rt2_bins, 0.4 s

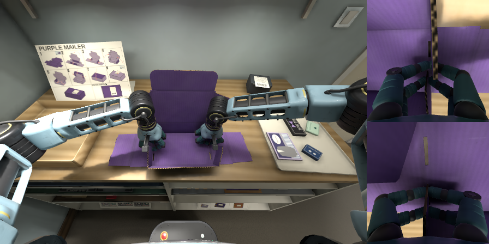R 460 -110 0, 12 0 -99, -1 100 0, 0, tips 19 -8 106, 19 6 106, -19 6 101, -19 -7 101. L 415 119 35, 0 0 -100, -2 100 0, 0, tips 18 7 123, 19 -3 121, -19 -6 124, -19 7 124. Base. Head 0 49. Camera 129 0 509, 66 0 -75, 0 -100 0

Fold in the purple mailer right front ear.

0 128 128 128 128 128 128 255 128 128 128 128 128 128 128 128 128 128 128 128 125 131 139 128 128 128 255 128 125 128 128 128 129 128 131 127 128 125 127 128 128 128 128 128
